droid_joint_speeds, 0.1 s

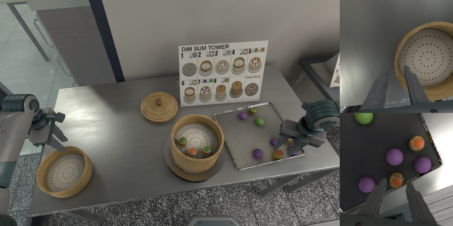R joints 109 46 -112 133 -86 75 -72, 446 -202 66, 0 0 -100, -41 -91 0, 44. L joints 85 87 -78 86 89 -97 -81, 464 700 95, 0 0 -100, -99 -16 0, 34. Torso joints 579. Base. Camera 122 256 802, 57 1 -82, 0 -100 -1

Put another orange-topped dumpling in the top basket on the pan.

[-0.12, -0.02, -0.09, 0.00, -0.18, -0.08, 0.04, 0.66, 0.00, 0.00, 0.00, 0.00, 0.00, 0.00, 0.00, 0.73, 0.001, 0.000, 0.000, 0.00]
